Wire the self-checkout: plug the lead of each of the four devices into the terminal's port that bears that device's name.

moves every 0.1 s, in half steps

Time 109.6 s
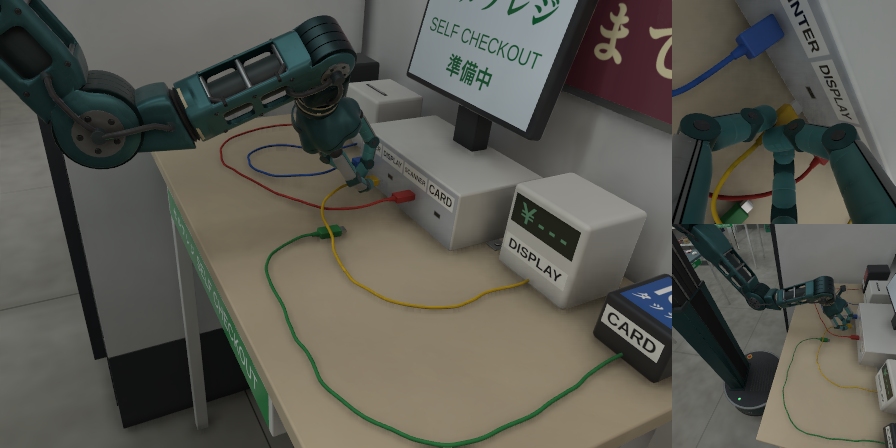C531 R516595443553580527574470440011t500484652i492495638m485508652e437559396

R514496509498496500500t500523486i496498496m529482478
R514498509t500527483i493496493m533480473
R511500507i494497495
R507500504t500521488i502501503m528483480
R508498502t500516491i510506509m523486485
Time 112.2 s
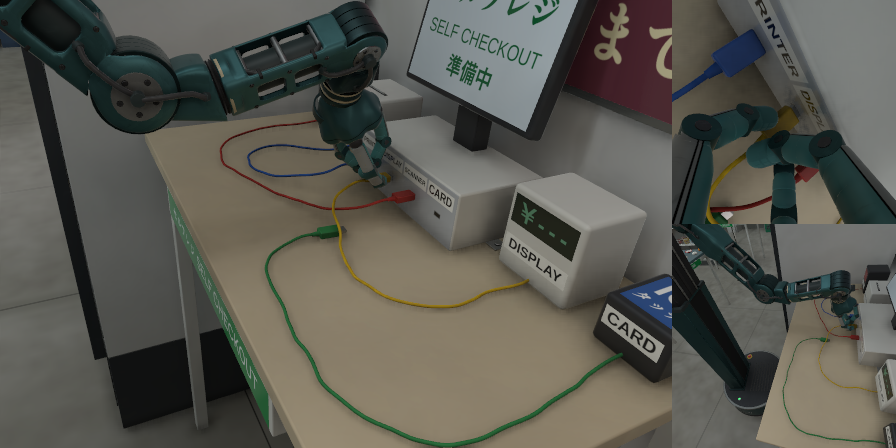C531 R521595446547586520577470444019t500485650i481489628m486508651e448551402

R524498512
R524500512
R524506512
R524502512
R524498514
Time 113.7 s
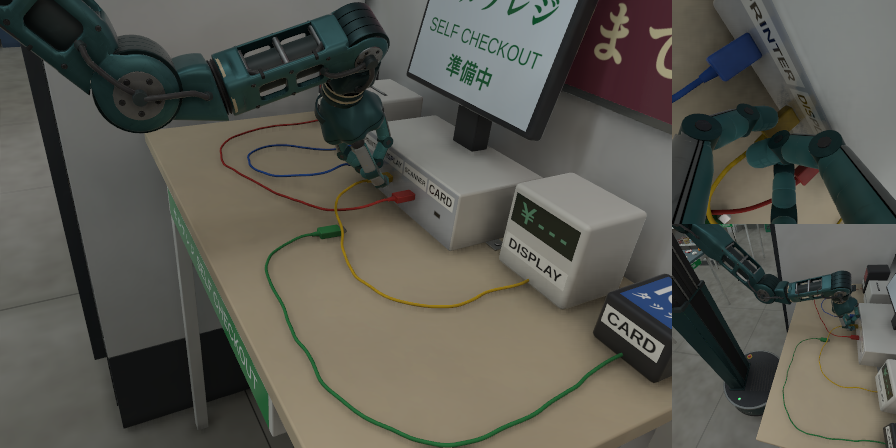C531 R522595446548586520577470444019t500485651i481489628m486508651e448551402

hold
R513502507t500519490m526485483
R509502504t500501500m501500500
R507502504t500499500i501501500m499500500
R506502501t500499499i502501501
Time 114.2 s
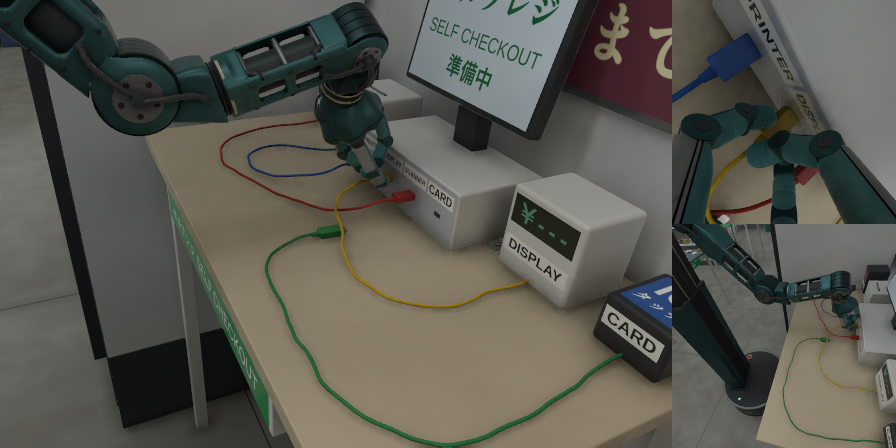C531 R522595446549585521577469444022t500483652i481489628m484509652e447551401

R500502500t500499499i503502501m500500499
R495500497t500498499i505503503m499501499
R489498495t500493500i522513515m492504500
R485496493t500492501i529517519m489506501
R477488484503500497500t500495501i528516517m492504501
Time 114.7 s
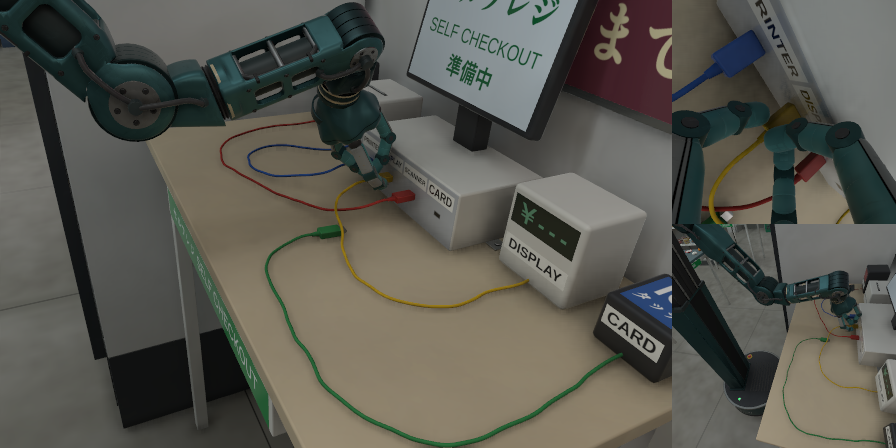C531 R521594445549585521577469444017t500476651i499499641m478513652e445553401

R467480472506502493500t500499501i520512510m498501500
R450480452509504488500i512507505m502499500
R437482434510506484500i507504503m504498500
R431490423510506484500m504498500
R434500421510506484500i502501501
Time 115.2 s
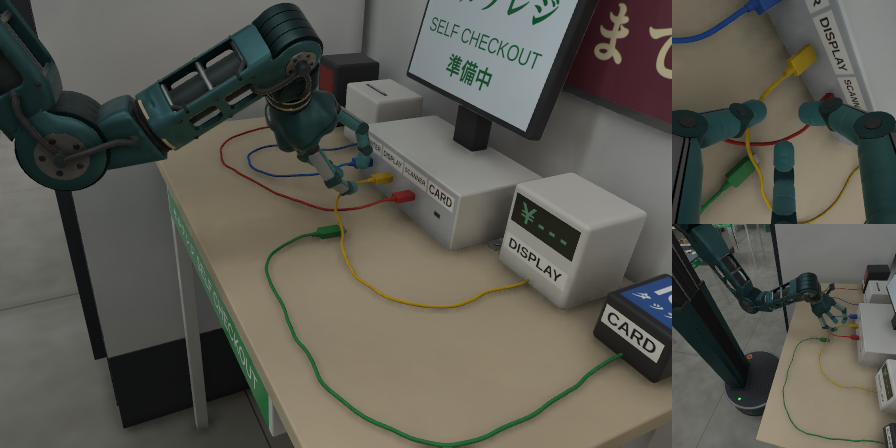C531 R507590431559577525571466438032t500475652i520511652m477513652e427565390

R439510425510506484500
R446516430509504486500
R455516445507504487500
R468514460506504491500
R483510478503502495500
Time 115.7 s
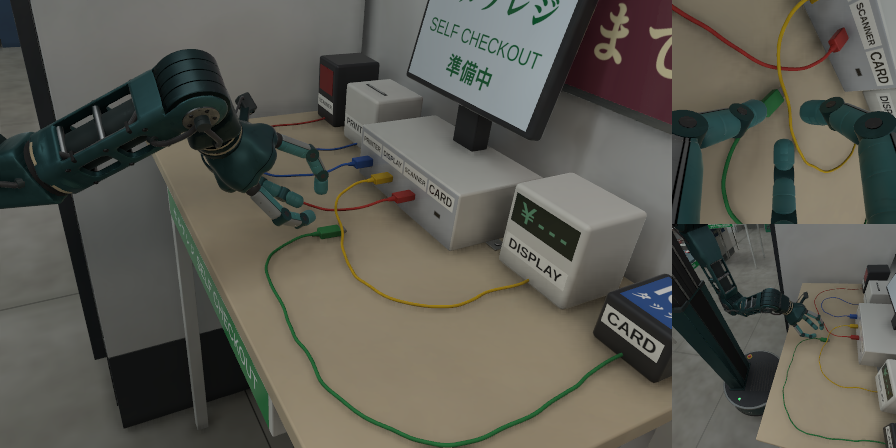C531 R494592414569566529564463433032t500475652i520512652m479512652e403571382

hold
hold
hold
R513508507497500505500
R526516512495500511500
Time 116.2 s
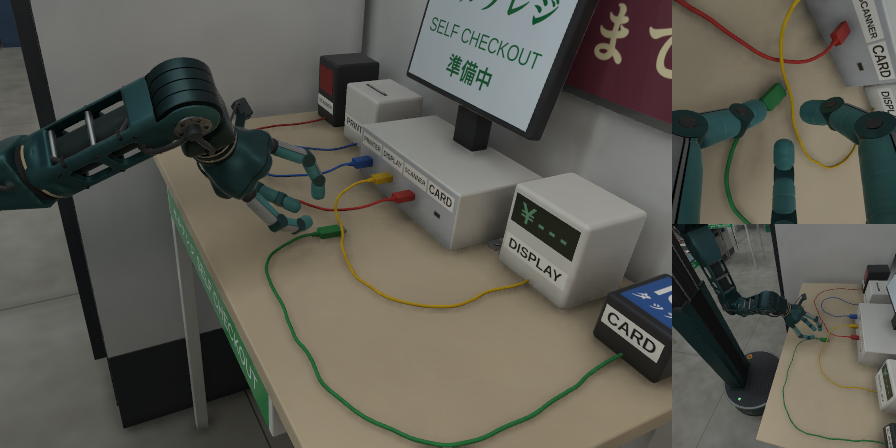C531 R494594414569567528564462433032t500475652i520512652m479512652e404571382

R535524516495502513500
R537530517495502513500
R527528514495500513500
R517524508496500509500
R507518504499500506500
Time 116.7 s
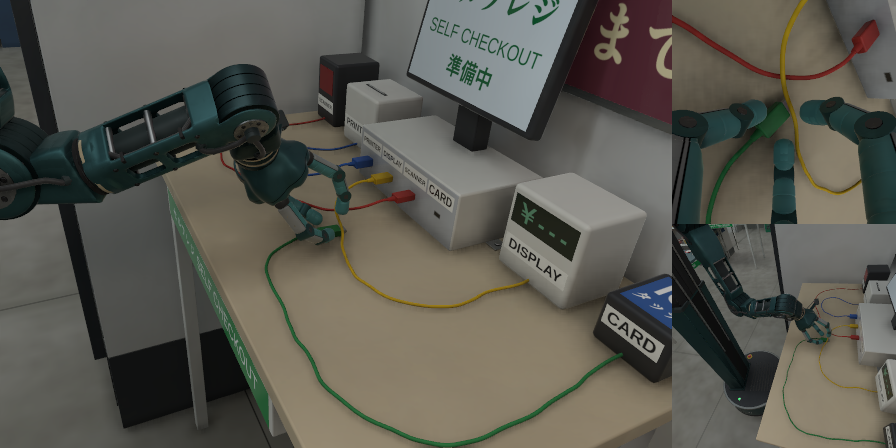C531 R502601418561575524567467434032t500475652i520512652m479512652e415570384

R503512503499500504500
R502504500
Rt500500501
hold
Rt500499501
Rt500501501i498499501m502499501
R500504498t500504500i496498500m503498500
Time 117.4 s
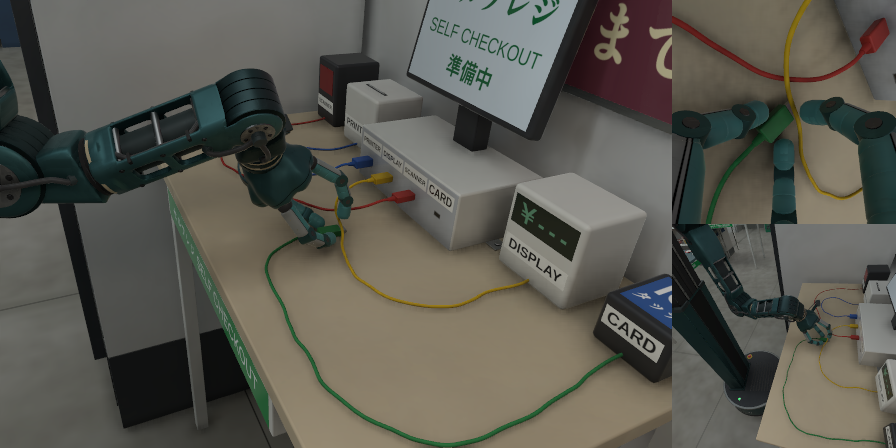C531 R502602418560576524568468434030t500477652i520512652m479512652e416569384

R500506500t500504500m504498500
R500506500t500504500i495497500m505497500
Rt500500501i499499500m502499500
Rt500512494i484491491m516491491
R500506500t500522488i472484481m528484481
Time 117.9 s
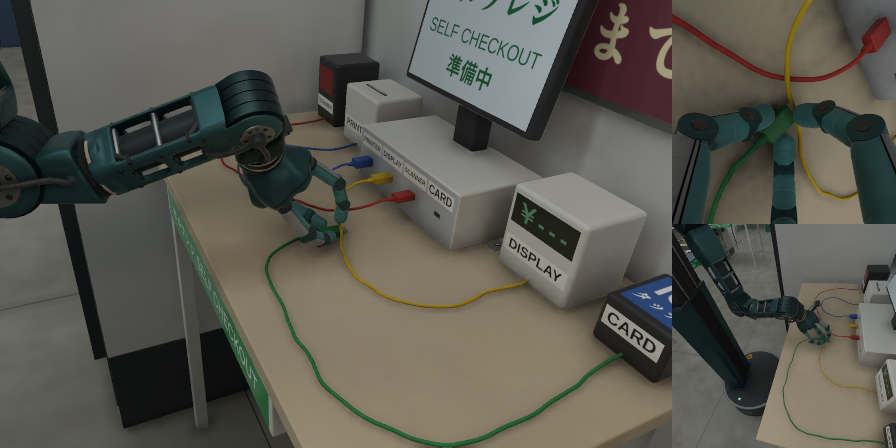C531 R502603418560576524568468434017t500483652i513508651m484509652e416569384

Rt500523487i474485481m528484480
Rt500518491i487493491m523486485
R497498497m524486485
R495494495t500516492i493496495m522487487
R489496493t500515493i494497497m520489489
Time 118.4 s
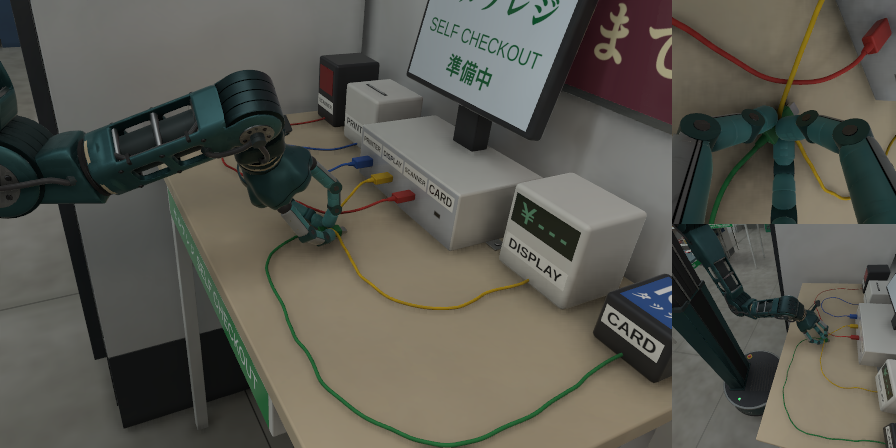C531 R502603418560576524568468434006t500485651i502501645m485509651e416569384

R483498492t500513494i496498498m518490490
R482498490t500512494i497498498m516491491
R484498490t500510496i499499499m514492493
R489492493t500508497i500500499m511494495
R495484495t500506498i501500500m509495496
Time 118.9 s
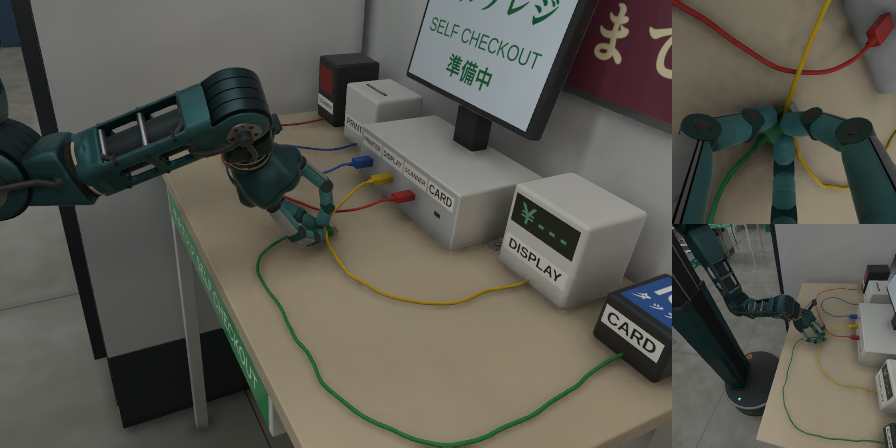C531 R498601417560576524568468434010t500484652i505503648m485509652e413570384

R498486498t500505498i503502502m506496498
Rt500503499i505503504m505497499
Rm505497498
Rt500503499i503502502m504497498
R500496500t500504498i501500500m506497497
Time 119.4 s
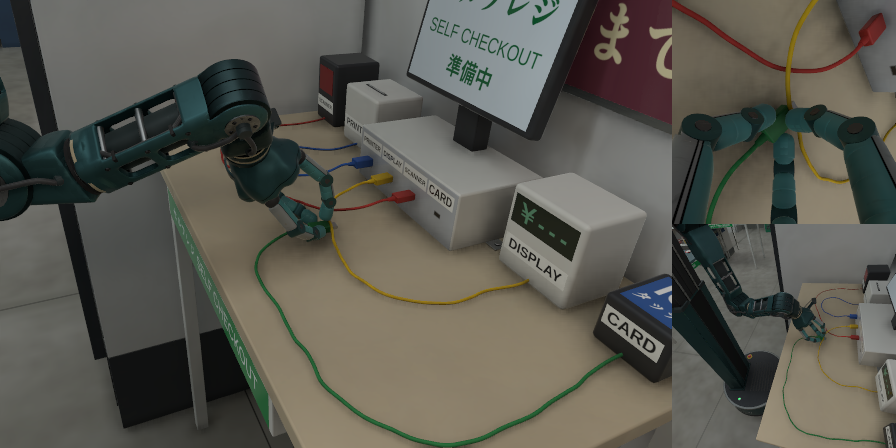C531 R498600416560576524568468434014t500483653i510506651m484509653e413570384

R502480500503500495500t500510495i493496495m513493493
R508464500507498489500t500517491i485491489m521488487
R526454496507496485500t500520489i482490487m525486484
R547454492505496487500t500519490i488493491
R564468488502496492500i496497497
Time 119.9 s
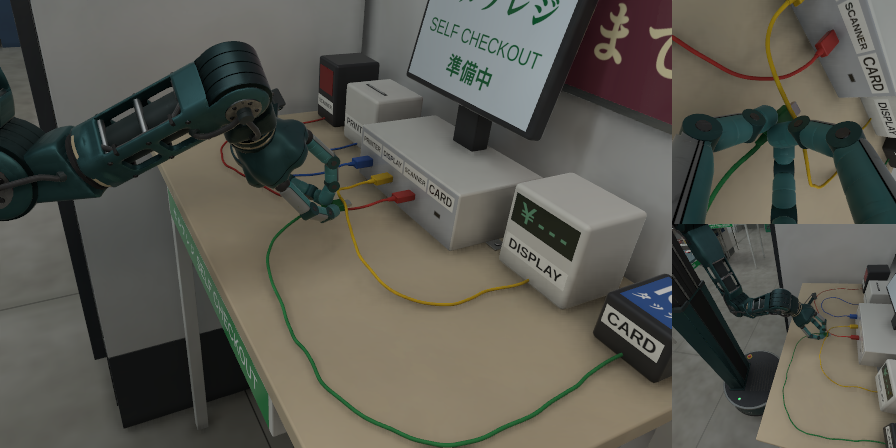C531 R504590416566569529566465434010t500485652i494497640m485509652e417569383

R573484484500496498500t500522487i497498499m529483479
R576500482497496503500t500526484i492495494m533481474
R574510488494496509500t500528482i490494492m535480472
R566518497493496515500t500530480i490494490m537479469
R556524505492496517500t500533477i492495492m540477463
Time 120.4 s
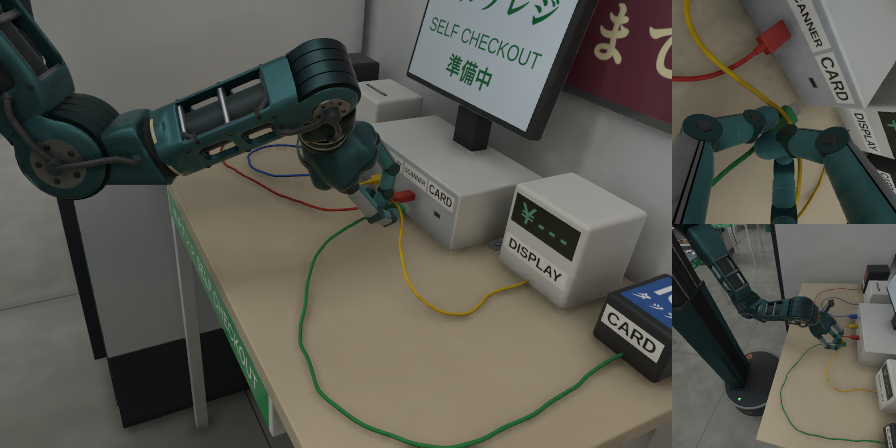C531 R524591413561574529571466438016t500486651i485491632m485509652e438561383

R541522507493498515500t500536474i493496493m543475458
R527514508493500513500t500537472m545474455
R513506505t500535474i499499500m543475458
Rt500531480i506503508m539477467
R498500500500500500500t500526484i510506512m534480474
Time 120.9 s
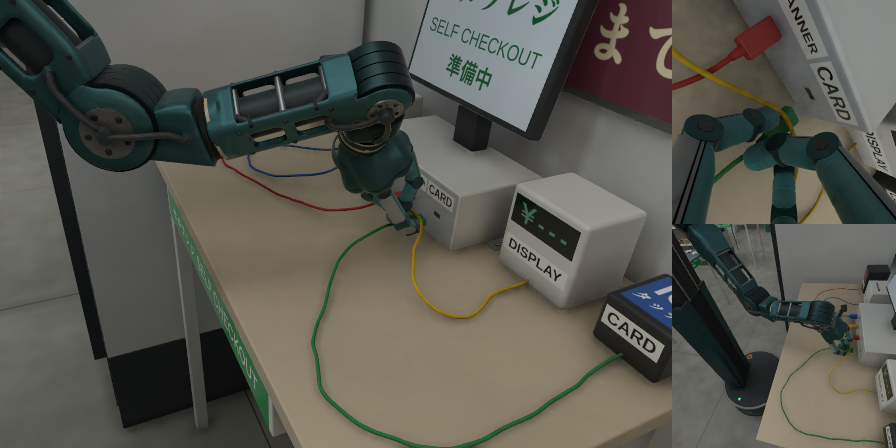C531 R530595414554580526574470440020t500486652i480488628m485509652e447554385

Rt500522488i512507513m529483482
R500500500t500522488i508504508m528484483
Rt500525487i501500501m531482480
R503498503500498500500t500531481i492495492m538478471
R509498506498494500500t500533479i490494490m540477468
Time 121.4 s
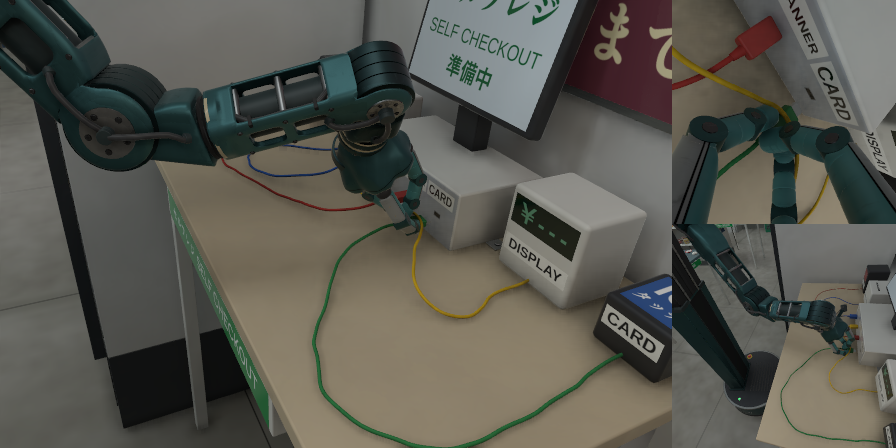C531 R530594414553580526575470441014t500486654i487493638m484509654e448554385

R512498509497492497500t500531479i493496493m539478469
R512500509t500525485i504503505m533481477
R511500507498498500500t500522487i510506510m530482480
R507500504i509505509
R506500501t500523487i503501503m533481478
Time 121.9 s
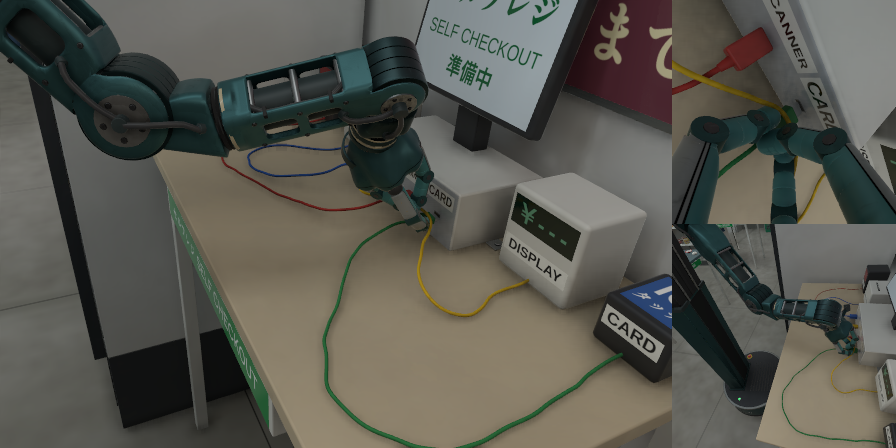C531 R533594416553580527577468444013t500487653i488493639m483510655e451551386

R506502499t500528483i495497495m537478472
Rt500531479i490494490m541476466
R503498505t500534475i488493486m545474459
R504496509500500500500t500537472i490494488m548473454
R507500506498500502500t500539468i493496491m550471447
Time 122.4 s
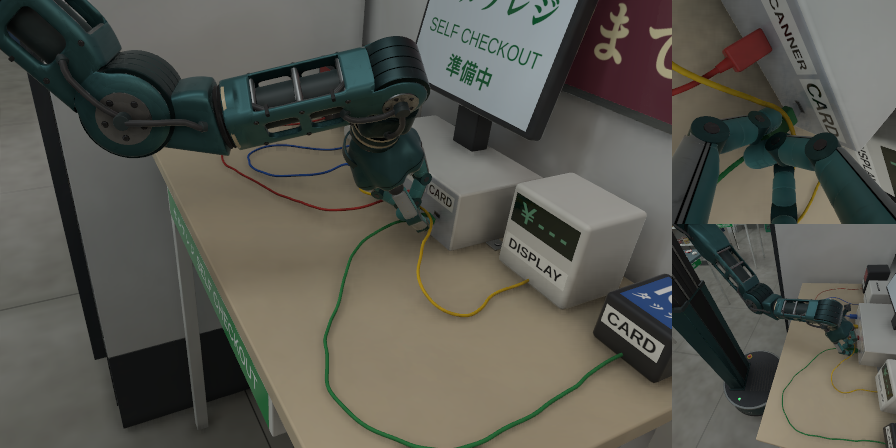C531 R533594416552581527577468444021t500489652i477487627m483510655e451551386

R511502505495500503500t500538469i498499498
R517504508492500506500i501500503
R521502509490500506500t500537471
R524502510493500503500
R526502512497500497500i499499498
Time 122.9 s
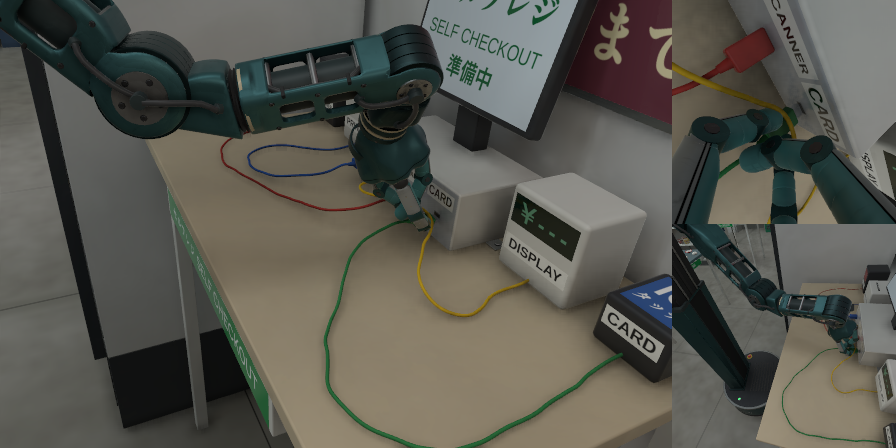C531 R534595417547586521579470447022t500489652i476486627m483510655e456546388

R528502513t500540469i497499497m552470446
R530502513499500496500
R530504513
R520502511t500542466i500500502m549472447
Rt500543464i502501505
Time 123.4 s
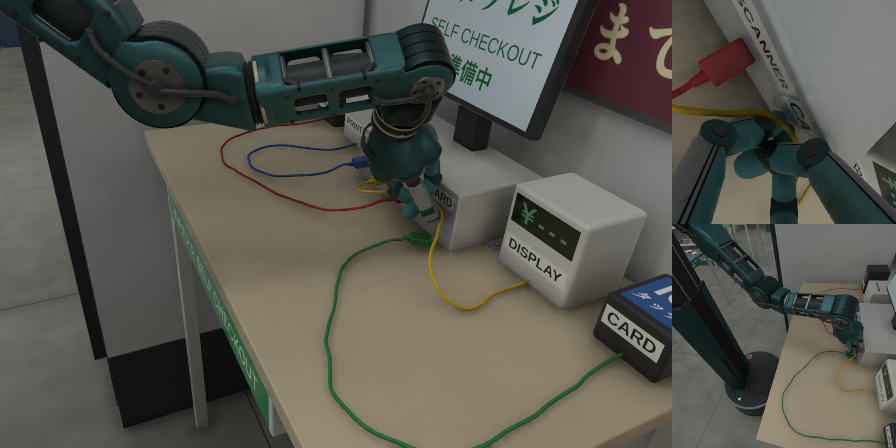C531 R538595419548585520579468447011t500494652i473484624m496502649e458544390

Rt500534473i503502505m536479462
Rt500537469i498499499m539477457
Rt500539468i496498496m540477455
R504500501t500540467i494497495m541476454
Rt500541466m542476453
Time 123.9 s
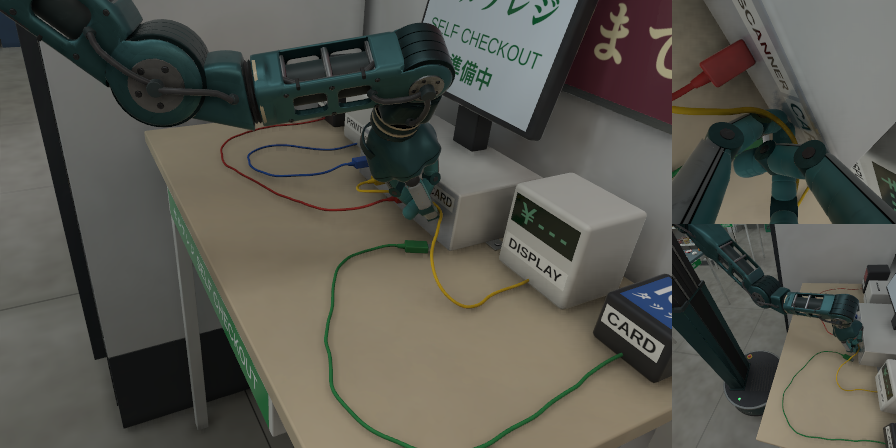C531 R538595419549585520579468447012t500494653i471483624m497502650e458544390

Ri498499500m542476452
Rt500542465m542476451
Rt500543464m542476450
R498502498502502498500t500543463i499500499
R487504493503504497500
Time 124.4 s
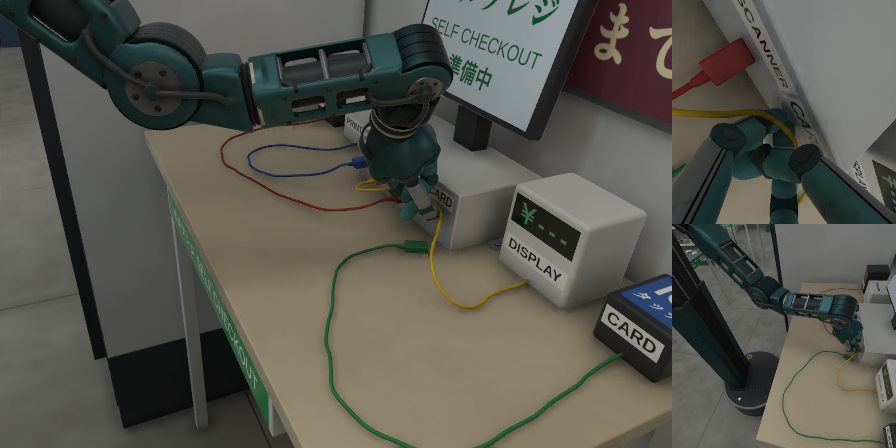C531 R537595418550584521578467446013t500494655i469482623m497502651e458544389

R467506484506508493500t500541465i501501502m540477454
R448506476508510492500t500536472i506503508m536479463
R437504471509512490500t500532478i510506513m531482473
R435502471510514490500t500531479m530483474
R436502475510514490500t500534474i501500500m534480467
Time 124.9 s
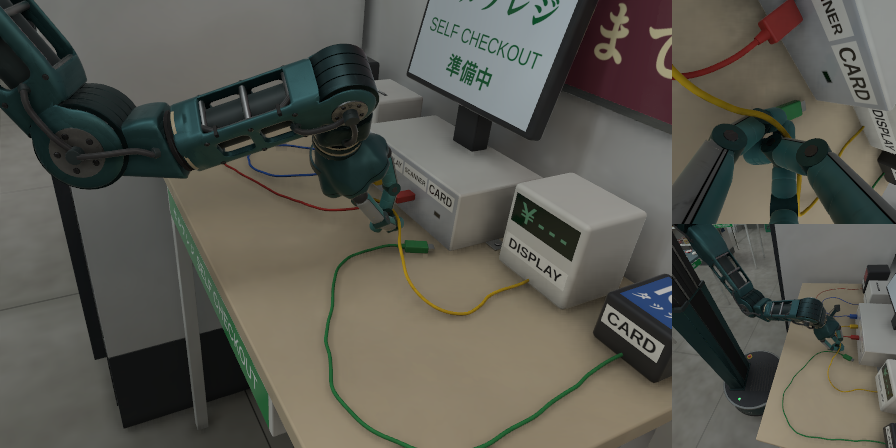C531 R523596411559578521568466435007t500493655i477487635m497502652e439560385

R441498478509512490500t500538470i493496489m538478460
R451494481508510492500t500541466i489494484m540477454
R462492485506508493500t500544462i491495487m542476448
R477494491503504497500i497498497
R491498496t500543461i502501504
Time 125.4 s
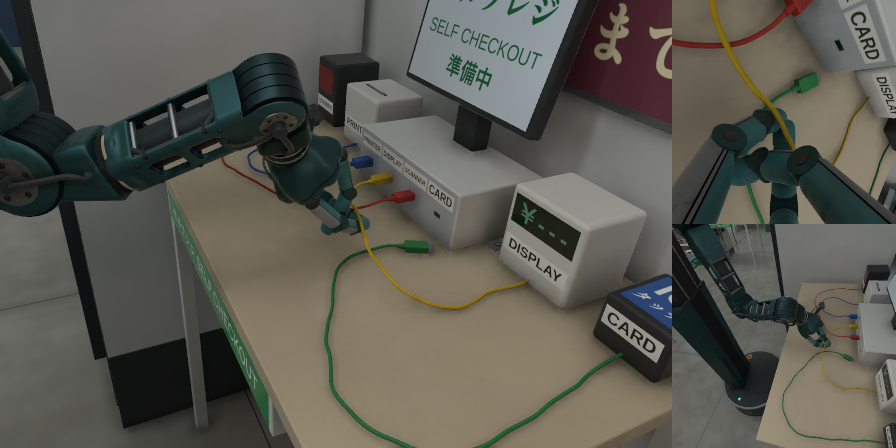C531 R512594407565573521562466429014t500493656i467481620m498501651e424567382

Ri503502506
Ri501501503
Ri499500499
Ri498499497
hold
Rt500543464i500500499
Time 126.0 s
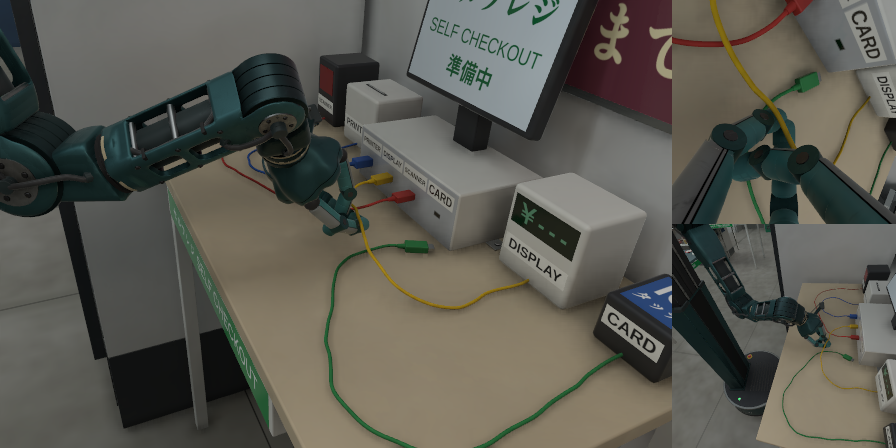C531 R512594407565573521562466429014t500494656i468482623m498501651e423567382

R500502502500504500500t500538469i505503506m537478458
R500504502500506502500t500519484i525514521m517490483
R496508501500510502500t500493495i545526528m490506499
R493508503499512504500t500483497i546527523m481511501
R491508502499514504500t500483500i535520514
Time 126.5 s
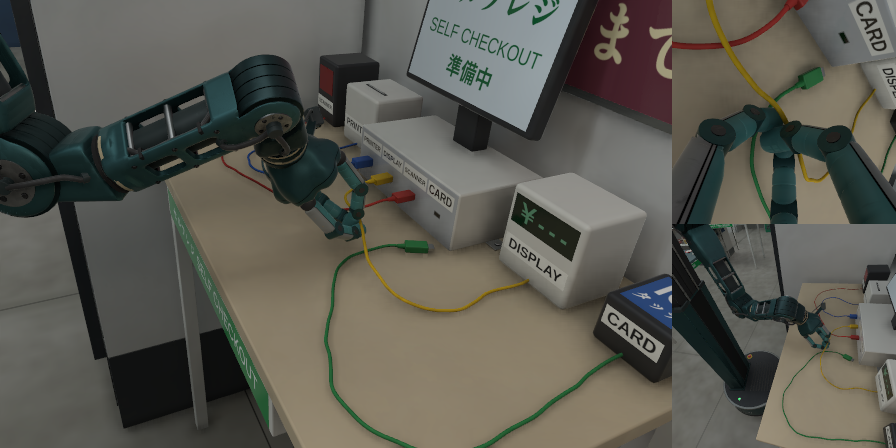C531 R512596407565575516557467425004t500486652i496498642m488507652e422568383

R489504502499516504500t500489501
R489500502499514506500t500497499
R493494503499512504500t500499499
R495494503501510504500
R496496501500508502500
